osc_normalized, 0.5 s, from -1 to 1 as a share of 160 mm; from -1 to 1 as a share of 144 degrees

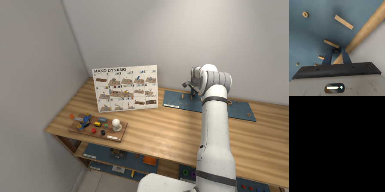R 794 -39 25, 11 -17 -98, 82 57 0, 31. Base. Camera 3 169 730, 69 16 -71, 23 -97 0

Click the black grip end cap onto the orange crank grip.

[0.001, 0.000, 0.002, 0.000, 0.000, 0.000, 1.00, 0.000, 0.000, 0.000]
